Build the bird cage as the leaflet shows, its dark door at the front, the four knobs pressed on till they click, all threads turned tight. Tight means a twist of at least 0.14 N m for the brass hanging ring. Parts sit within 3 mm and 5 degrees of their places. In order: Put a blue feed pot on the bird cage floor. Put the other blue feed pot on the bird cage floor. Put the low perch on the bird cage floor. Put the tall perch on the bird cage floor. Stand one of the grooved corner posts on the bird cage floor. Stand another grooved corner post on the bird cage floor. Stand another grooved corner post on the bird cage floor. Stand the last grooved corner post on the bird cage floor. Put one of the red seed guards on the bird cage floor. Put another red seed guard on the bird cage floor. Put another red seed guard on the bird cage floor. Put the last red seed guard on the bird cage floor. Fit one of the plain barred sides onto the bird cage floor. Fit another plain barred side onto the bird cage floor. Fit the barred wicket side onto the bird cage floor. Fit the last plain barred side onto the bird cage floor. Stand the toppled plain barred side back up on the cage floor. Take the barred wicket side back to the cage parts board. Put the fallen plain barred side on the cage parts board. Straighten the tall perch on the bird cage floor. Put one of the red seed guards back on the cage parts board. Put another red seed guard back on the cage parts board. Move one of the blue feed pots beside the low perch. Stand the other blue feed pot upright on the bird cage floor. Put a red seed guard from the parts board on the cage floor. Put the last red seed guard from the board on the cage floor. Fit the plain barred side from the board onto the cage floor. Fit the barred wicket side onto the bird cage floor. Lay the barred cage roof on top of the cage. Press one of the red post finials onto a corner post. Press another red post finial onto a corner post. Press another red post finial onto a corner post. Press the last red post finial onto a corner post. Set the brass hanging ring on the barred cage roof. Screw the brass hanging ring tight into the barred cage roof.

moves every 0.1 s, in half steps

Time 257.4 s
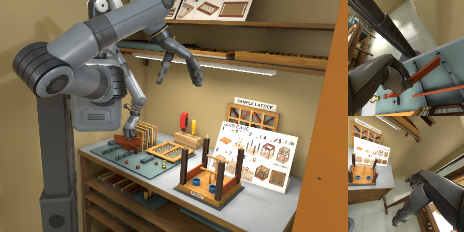C517 R503538470500600500598500521096t517487622i529606623m506607625r482607621e431524397 L441657645508597522533476591001t520467624i524449621m506449619r488467567e412526639

L550476470500464500500
L550478470500464500500
L551478471501464498500
L553478472501464498500
L553478472500464500500
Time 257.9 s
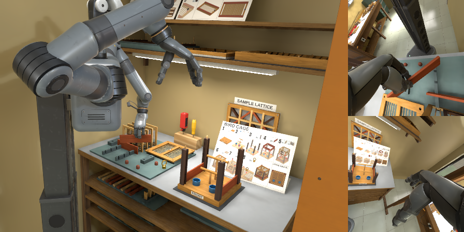C517 R503538470500600500598500521096t517487622i529606623m506607625r482607621e431524397 L455651637500597525500475597001t520467624i524449621m506449619r488467567e414523638

L553480472502464501500
L555480473502464501500
L555480473501464498500
L556480472501464498500
L555480473500464500500
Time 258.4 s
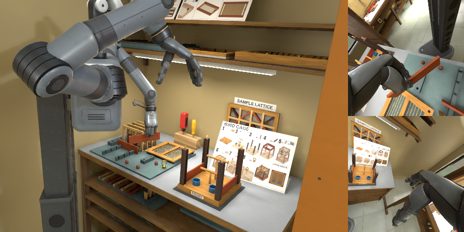C517 R503538470500600500598500521096t517487622i529606623m506607625r482607621e431524397 L470645629491596525467474591001t520467624i524449621m506449619r488467567e414524638

L557480473500464500500
L559480474500464500500
L558480476500464500500
L559480474500464500500
L559482474500462500500
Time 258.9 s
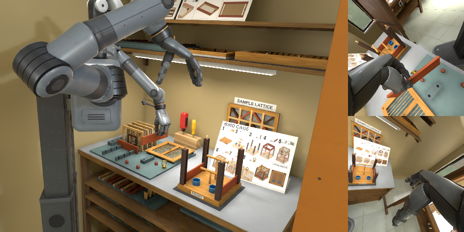C517 R503538470500600500598500521096t517487622i529606623m506607625r482607621e431524397 L486640622482596520439473574001t520467624i524449621m506449619r488467567e413530640

L559480477501462498500
L559480477501464498500
L559480477500464500500
L559480477500464500500
L557480477501464498500
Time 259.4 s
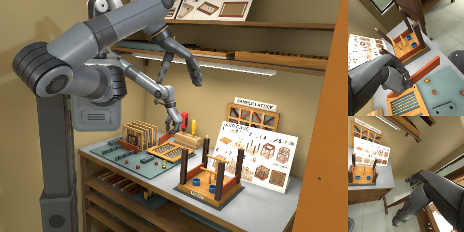C517 R503538470500600500598500521096t517487622i529606623m506607625r482607621e431524397 L502634615476596513417473549001t520467624i524449621m506449619r488467567e415545643

L557482477501464498500
L559480477500464500500
L559480477498464499500
L559480477500464497500
L557480477501464498500
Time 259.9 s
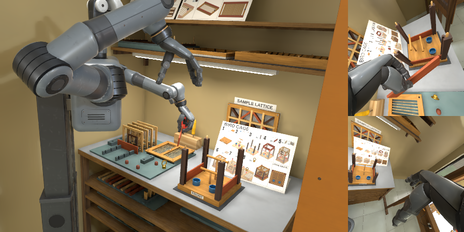C517 R503538470500600500598500521096t517487622i529606623m506607625r482607621e431524397 L518629609474596504405473517001t520466624i524449622m506449619r488467567e425561642

L558480479501464498500
L558480479500464500500
L557478480500464500500
L558478479501464498500
L558480479501464498500
